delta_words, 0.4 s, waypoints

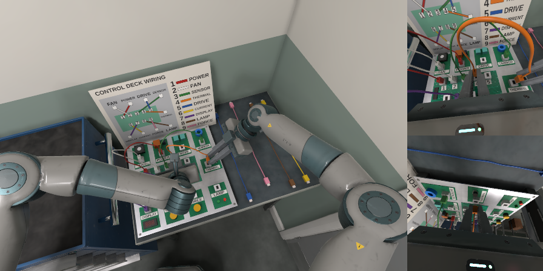R -9 723 310, -61 77 -18, 28 0 -96, 15. L -140 723 300, -20 71 67, 96 0 28, 11. Base. Camera 805, -4 87 49, 100 5 0

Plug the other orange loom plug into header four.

R down 17 close 15 L down 18 near 1 close 11 B500500500
